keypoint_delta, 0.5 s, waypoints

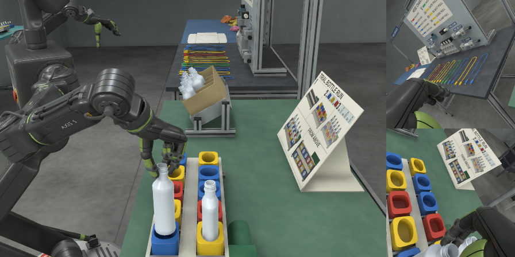R -72 395 715, 0 100 1, 72 -1 69, 15, tips 15 31 124, 24 60 126, 6 61 125, -10 43 56, -22 42 51. L -386 316 1783, 21 95 24, -63 32 -71, 96, tips 15 12 123, 21 -106 124, 4 -106 125, -13 -107 122, -28 -104 102. Base. Camera 654, -1 39 92, 100 2 0

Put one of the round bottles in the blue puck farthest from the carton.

R498537500511499513491499494t502521493i498488496m499491496r500500500l501500500 L500500500500500500500500500 B500500500
